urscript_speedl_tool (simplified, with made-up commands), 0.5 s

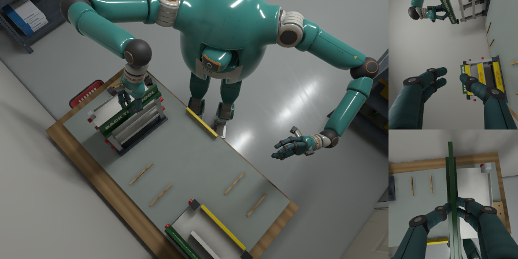R -206 803 368, -28 93 -24, -67 -1 74, 2, tips 0 -9 145, 12 10 146, -12 10 146. L 310 895 240, -93 -24 -29, -14 94 -32, 24, tips 0 21 146, 12 -20 147, -12 -20 147. Base. Camera 1092, 1 94 34, 100 -1 0

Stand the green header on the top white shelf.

right: speedl(in_tool([-0.001, 0.000, 0.013, -0.04, 0.02, -0.02]), a=5)
right: rq_move(255)
right: set_thumb([0.000, 0.000, 0.000])
right: set_index([0.000, 0.000, 0.000])
right: set_middle([0.000, 0.000, 0.000])
left: speedl(in_tool([0.000, 0.000, 0.000, 0.00, 0.00, 0.00]), a=5)
left: rq_move(207)
left: set_thumb([0.000, 0.000, 0.000])
left: set_index([0.000, 0.000, 0.000])
left: set_middle([0.000, 0.000, 0.000])
set_base([0.000, 0.000, 0.000])
